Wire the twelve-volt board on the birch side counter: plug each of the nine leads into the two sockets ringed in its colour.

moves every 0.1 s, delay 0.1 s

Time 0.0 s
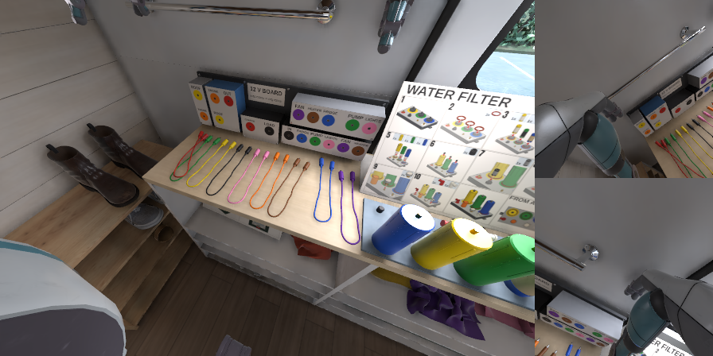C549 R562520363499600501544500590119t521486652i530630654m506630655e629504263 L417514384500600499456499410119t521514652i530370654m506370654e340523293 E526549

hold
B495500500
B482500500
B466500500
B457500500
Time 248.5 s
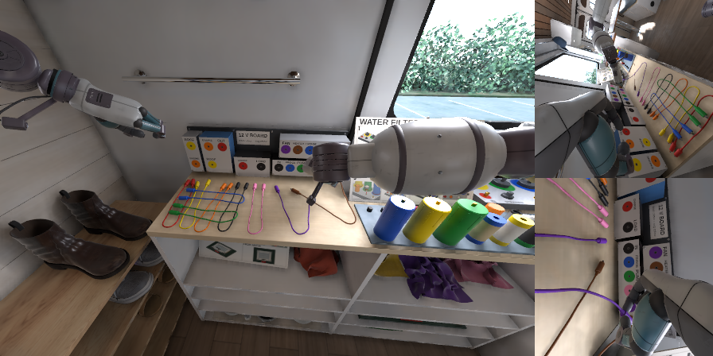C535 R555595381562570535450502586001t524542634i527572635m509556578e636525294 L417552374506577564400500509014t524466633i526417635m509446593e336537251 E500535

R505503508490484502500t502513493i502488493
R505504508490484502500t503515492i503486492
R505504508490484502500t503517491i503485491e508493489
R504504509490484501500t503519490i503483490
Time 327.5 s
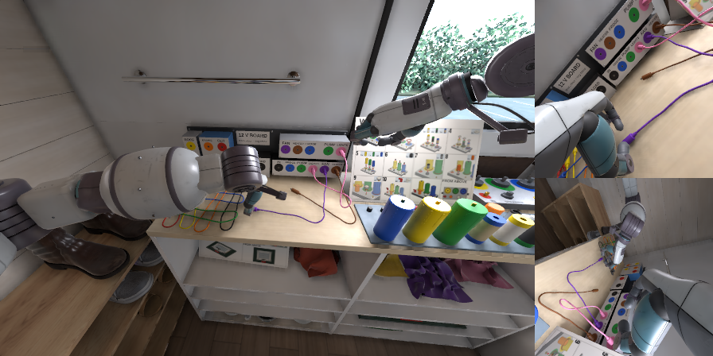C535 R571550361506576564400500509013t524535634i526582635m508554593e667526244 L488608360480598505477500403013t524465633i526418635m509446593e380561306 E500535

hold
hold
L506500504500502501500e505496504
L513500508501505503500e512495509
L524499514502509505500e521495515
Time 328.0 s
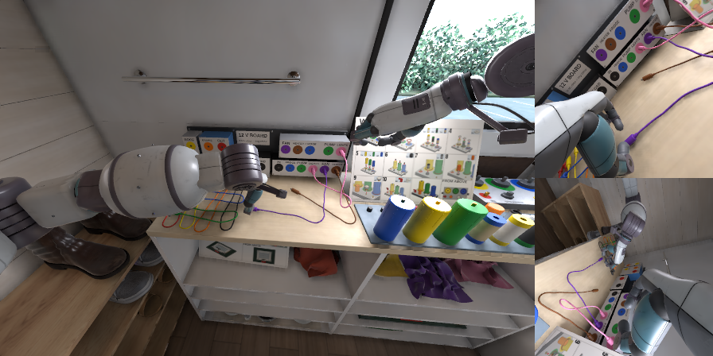C535 R571550361506576564400501509013t524535634i526582635m508554593e667526244 L489608360480598505476500403013t524465633i526418635m509446593e381561306 E500535

L533500518502512506500e529495519
L539500522503514507500e534493521
L541500524504515508500e537492521
R500500500 L542500524505516508500e539492520
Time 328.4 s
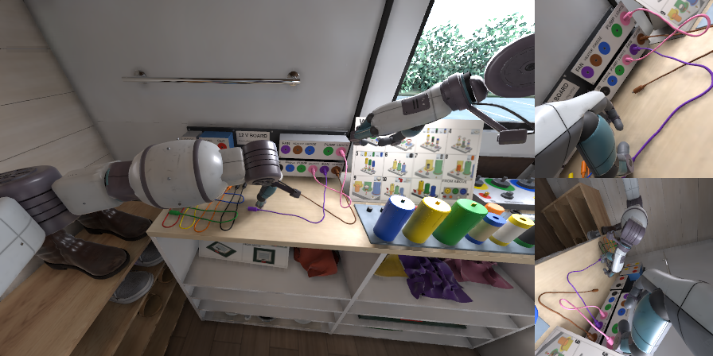C535 R571550361506576564400501509013t524535634i526582635m508554593e667526244 L501607367473596511462500408013t524465633i526418635m509446593e392558313 E500535

L542499524505516507500
L540499523505516506500
L536500521505514506500
L529500516504511505500e524495509
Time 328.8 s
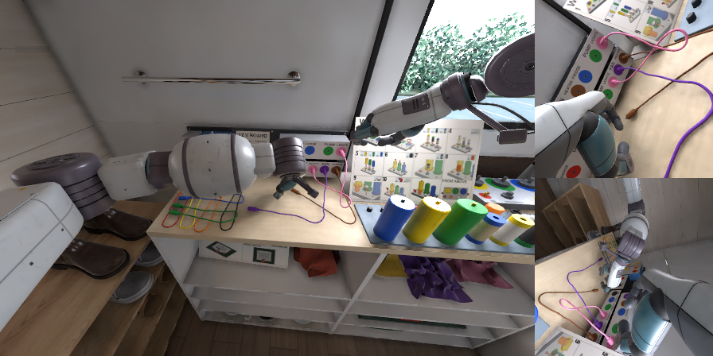C535 R571550361506576564400501509013t524535634i526582635m508554593e667526244 L519607379466591525440499420013t524465633i526418635m509446593e410555322 E500535

L521500512504508503500e516495506
L514500508503506501500
L509500505502505501500
L505500503
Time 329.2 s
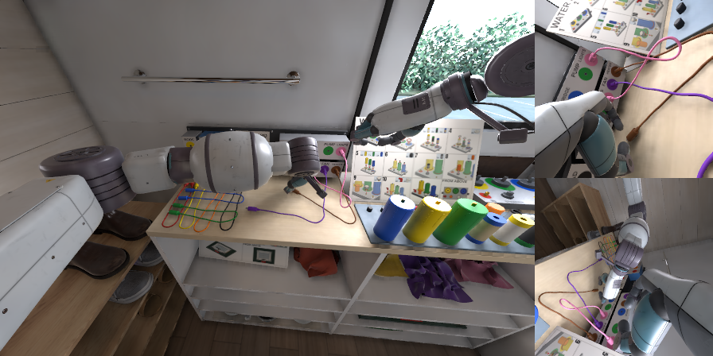C535 R571550361506576564400501509013t524535634i526582635m508554593e667526244 L526607383465588532433500426013t524465633i526418635m509446593e415553324 E500535

hold
hold
hold
L500501500498500498500
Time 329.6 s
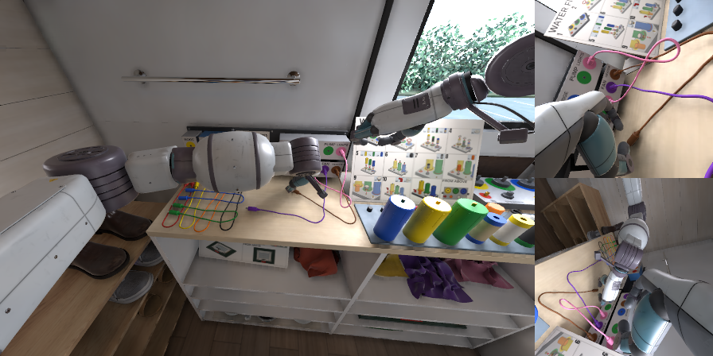C535 R571550361506576564400500509013t524535634i526582635m508554593e667526244 L528607384465587534431500428013t524465633i526418635m509446593e416553324 E500535

L500503501496500495500
L499507501492500492500
L499510501489500489500
L499511501489500488500
